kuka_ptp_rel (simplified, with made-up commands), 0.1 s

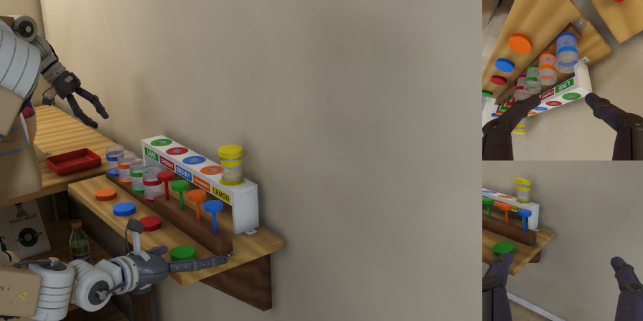R joints -37 5 -7 107 -7 8 78, 329 -196 113, 94 26 -21, 29 -94 16, 126, tips 0 -74 146, 0 74 147. L joints 60 68 -72 60 -51 28 -49, 465 492 177, 46 -46 -76, 71 71 0, 59, tips 0 38 146, 0 -37 147. Torso joints 619. Base. Camera -221 -1208 741, 52 78 -36, 82 -57 -4

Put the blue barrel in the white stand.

L: PTP_REL {A1 -0.21, A2 -3.01, A3 -1.29, A4 -4.45, A5 1.11, A6 1.16, A7 -1.25}
L: GRIP(59.0)
